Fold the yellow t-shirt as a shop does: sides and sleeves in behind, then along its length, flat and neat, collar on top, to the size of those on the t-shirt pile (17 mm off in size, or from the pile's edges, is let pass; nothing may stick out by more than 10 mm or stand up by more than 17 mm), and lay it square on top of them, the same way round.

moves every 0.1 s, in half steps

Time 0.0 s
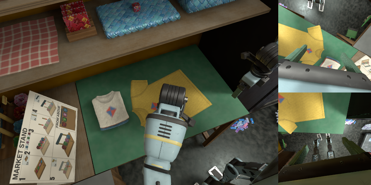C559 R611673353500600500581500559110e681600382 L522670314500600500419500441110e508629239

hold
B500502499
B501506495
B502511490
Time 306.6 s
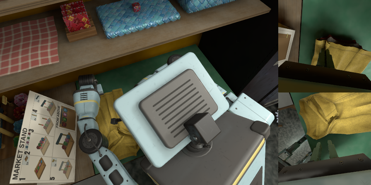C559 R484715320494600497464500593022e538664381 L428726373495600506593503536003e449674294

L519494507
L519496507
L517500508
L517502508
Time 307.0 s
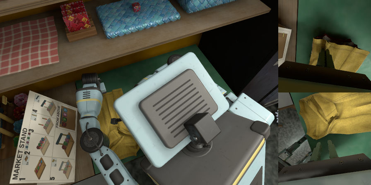C559 R484715320494600497464500593022e538664381 L432726374495600506593503536003e450673295

L517504508
L515504507
L512504504
L506504502
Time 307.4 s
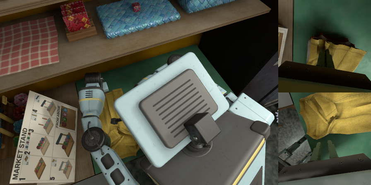C559 R484715320494600497464500593022e538664381 L435727376495600506593503536003e451674296

hold
hold
hold
L506500502500500500527
L510500503
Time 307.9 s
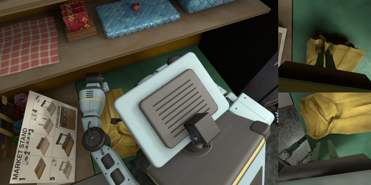C559 R484715320494600497464500593022e538664381 L436727376495600506593503536014e451674296

L518498506501500498500
L523496510
L527494511
L529492512500500497500
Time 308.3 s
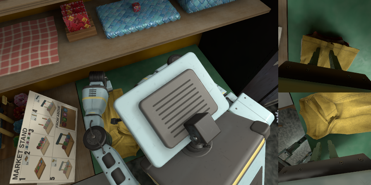C559 R484715320494600497464500593022e538664381 L441726378496600506593502536030e453674298

L529490512
L530488510501500498500
L530492510502500497500
L530498510
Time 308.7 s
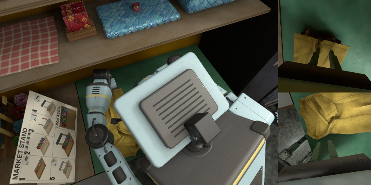C559 R484715320494600497464500593022e538664381 L448724380498600507593499536030e455673299

L530504510500500497500
L528504506500500497500
L520504503
L510502503501500498500
